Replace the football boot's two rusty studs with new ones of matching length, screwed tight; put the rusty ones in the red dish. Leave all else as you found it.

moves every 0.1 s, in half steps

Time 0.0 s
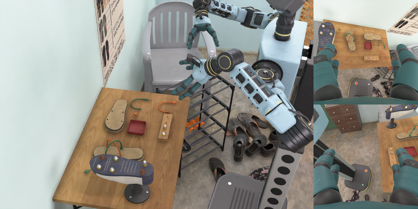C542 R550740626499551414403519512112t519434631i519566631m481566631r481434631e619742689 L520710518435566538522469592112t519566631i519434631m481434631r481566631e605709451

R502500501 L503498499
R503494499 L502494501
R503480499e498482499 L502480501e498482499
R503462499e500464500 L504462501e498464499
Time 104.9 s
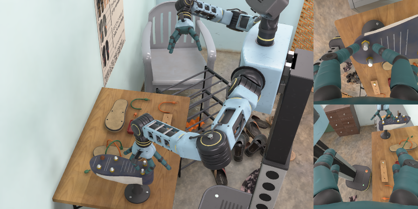C542 R528731603499551414403519513112t519434631i519566631m481566631r481434631e597733666 L485788483500600500405500531023t519520632i519481632m481405613r481592615e540710434

L477498499500340500500
L478500495500340500500
L480498489500340500500
L484500486500342500500
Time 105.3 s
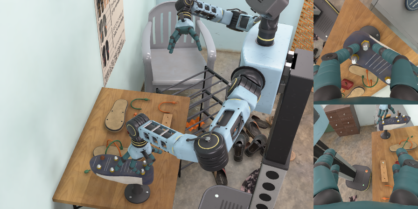C542 R528731603499551414403519513112t519434631i519566631m481566631r481434631e597733666 L481788482500600500416500445023t519520632i519481632m481405613r481592615e539713435

L487502481499342502500
L491508476499342502500
L497512476500348500500
L502510482500390500500
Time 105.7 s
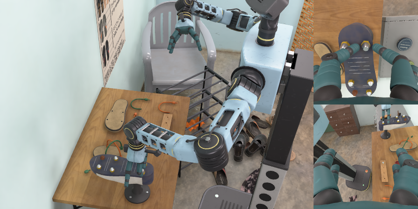C542 R528731603499551414403519512112t519434631i519566631m481566631r481434631e597733666 L479789479500600500488500401023t519520632i519481632m481405613r481592615e539713435

L501506490500438500500
hold
hold
L504498501
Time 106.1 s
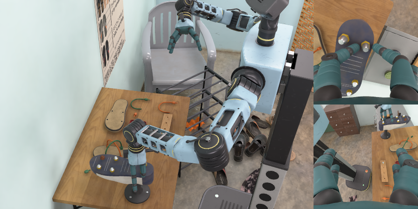C542 R528731603499551414403519512112t519434631i519566631m481566631r481434631e597733666 L479790477500600500516500401023t519520632i519481632m481405613r481592615e539712435

hold
hold
Lt500491499i500506499
hold
Lt500491499i500506499
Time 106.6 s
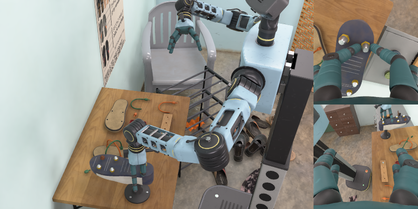C542 R528731603499551414403519512112t519434631i519566631m481566631r481434631e597733666 L479790477500600500515500401014t519514631i519484631m481405613r481592615e539712435

Lt499491499i500506499
Lt499491499
Lt499490498
Lt499488497
Lt500486494
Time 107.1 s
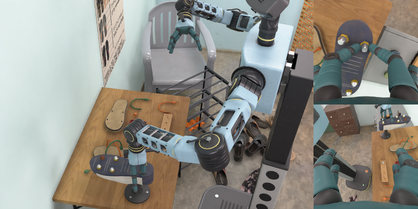C542 R528731602499551414403519512112t519434631i519566631m481566631r481434631e597733666 L480789477500600500515500401012t518511633i519483632m481405613r481592615e540712435

Lt500484493
Lt501485493
hold
hold
L501502515500548500500
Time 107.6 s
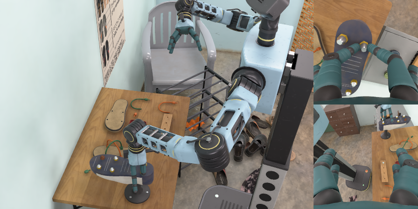C542 R528731602499551414403519512112t519434631i519566631m481566631r481434631e597733666 L480789477500600500515500401011t519509631i519482632m481405613r481592615e539712435

L503502522502596501500
L505502529502636501500
L511500529502652501500
L518502529500658500500
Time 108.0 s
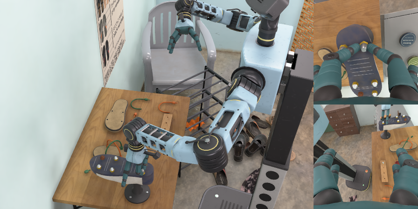C542 R528731602499551414403519513112t519434631i519566631m481566631r481434631e597733666 L479789479500600500456500410011t519509631i519482632m481405613r481592615e539714435

L523502525500658500500
L529502520500658500500
L532502513502658501500
L534500505502660501500
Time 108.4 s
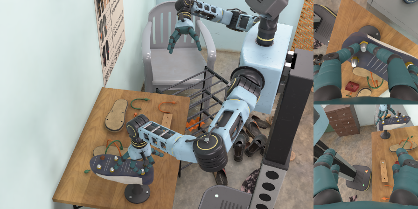C542 R527731603499551414403519513112t519434631i519566631m481566631r481434631e597733666 L482789482500600499406500466011t519509631i519482632m481405613r481592615e539713435

L534502499500660500500
L534502492500658500500
L530502487501658498500
L526502479501658498500
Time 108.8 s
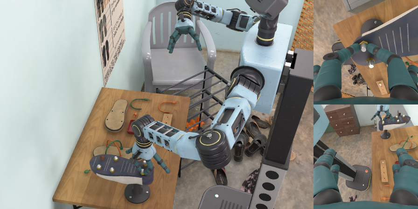C542 R528731603499551414403519513112t519434631i519566631m481566631r481434631e597733666 L486789483499600500414499552011t519509631i519482632m481405613r481592615e541709434

L521502475501658498500
L516502472498658499500
L508502469498658499500
L502502467500660500500
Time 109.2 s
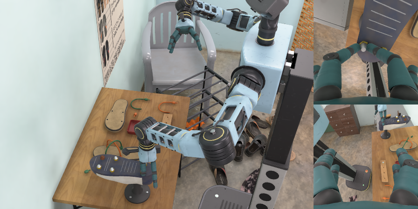C542 R528731603499551414403519512112t519434631i519566631m481566631r481434631e597733666 L489789479500600500496500600010t519508631i519482632m481405613r481592615e543704433

L494502468500660500500
L489502471500660500500
L481502475500658500500
L477502480500658500500
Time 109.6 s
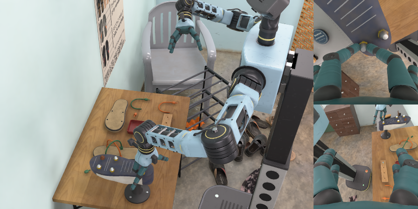C542 R528731603499551414403519512112t519434631i519566631m481566631r481434631e597733666 L488789475500600501575500566010t519508631i519482632m481405613r481592615e543703433

L475502485499650502500
L478502491499610502500
hold
hold
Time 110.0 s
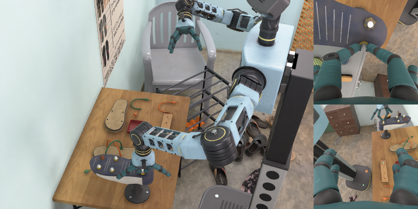C542 R528731603499551414403519512112t519434631i519566631m481566631r481434631e596733666 L485789474500600501600500505010t519508631i519482632m481405613r481592615e543704433

hold
hold
hold
L496480499t499500500i500503499m500540518r500462516
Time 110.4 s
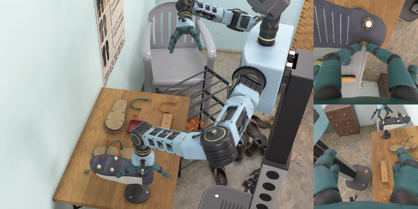C542 R528731603499551414403519512112t519434631i519566631m481566631r481434631e596733666 L485789474500600501600500502010t519508631i519482632m481405613r481592615e543705433

L496462499500492500500m500541518e508488496
L502460501500456500500e513488494
L512472502500414500500t500498499m500520503r500480503e512486496
L522488505500382500500m500514501r500485501
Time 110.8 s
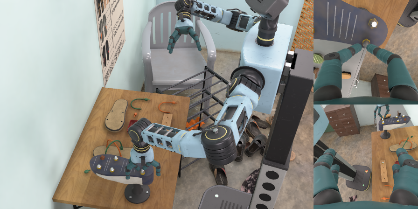C542 R527731603499551414403519513112t519434631i519566631m481566631r481434631e597733666 L485785474500600501598500521008t518509631i519485631m481444631r481556631e544702433

L524494510498366499500m500513501r500487501
L522498516500360500500m500513500r500487500
L517498518500358500500m500512500r500488500
L512500521500358500500m500512500r500489500
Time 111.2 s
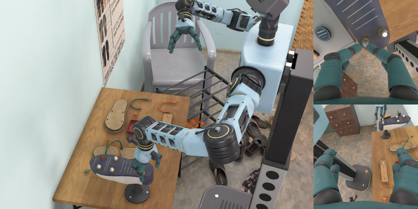C542 R528731603499551414403519513112t519434631i519566631m481566631r481434631e597733666 L488784476500600500557500582007t518508631i519485631m481458631r481541631e545701432

L510500522500358500500m500512500r500488500
L505500523500358500500m500512500r500488500
L503502522500366500500m500512500r500488500
L501516515500402500500m500512500r500488500
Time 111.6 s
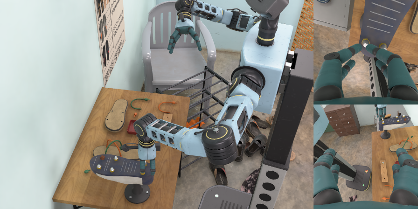C542 R528731603499551414403519512112t519434631i519566631m481566631r481434631e597733666 L489784479500600500482500598007t518508631i519485631m481471631r481528631e544703433

L501532509500444500500t500512500i500495500
L501534503r500495500
L502526501i500496500
L502514501
